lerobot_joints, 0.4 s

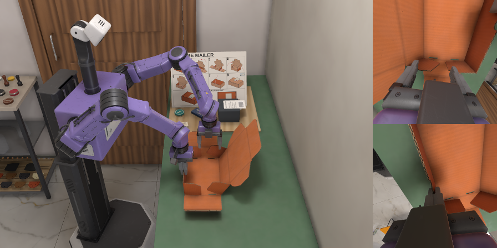R joints 139 3 33 109 -29 -46 -30, 455 -67 865, 8 0 -100, 99 14 8, 5. L joints 110 26 64 90 -46 -87 0, 534 93 894, 2 0 -100, -99 -12 -2, 81. Torso joints 687. Base. Camera 804 -1181 2000, -23 77 -60, 96 26 -3
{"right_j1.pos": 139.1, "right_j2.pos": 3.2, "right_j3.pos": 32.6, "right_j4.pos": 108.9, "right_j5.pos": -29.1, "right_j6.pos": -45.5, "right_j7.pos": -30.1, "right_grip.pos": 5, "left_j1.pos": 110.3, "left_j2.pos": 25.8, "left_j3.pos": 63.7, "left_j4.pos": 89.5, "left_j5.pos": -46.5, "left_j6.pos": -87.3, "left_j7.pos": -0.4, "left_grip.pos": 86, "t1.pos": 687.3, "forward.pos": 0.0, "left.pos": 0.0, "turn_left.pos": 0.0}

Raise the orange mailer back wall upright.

{"right_j1.pos": 139.1, "right_j2.pos": 2.8, "right_j3.pos": 32.2, "right_j4.pos": 108.5, "right_j5.pos": -28.9, "right_j6.pos": -44.9, "right_j7.pos": -29.1, "right_grip.pos": 0, "left_j1.pos": 109.4, "left_j2.pos": 25.7, "left_j3.pos": 62.9, "left_j4.pos": 91.1, "left_j5.pos": -47.1, "left_j6.pos": -85.7, "left_j7.pos": 0.2, "left_grip.pos": 85, "t1.pos": 686.7, "forward.pos": 0.0, "left.pos": 0.0, "turn_left.pos": 0.0}
